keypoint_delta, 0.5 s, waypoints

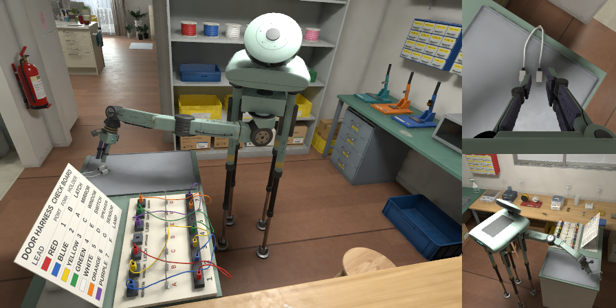R -606 785 1131, -31 90 -29, -70 -1 72, 27. Base. Camera 861, 4 54 84, 100 -7 0

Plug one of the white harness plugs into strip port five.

R498546502500498497501500498 B500500500
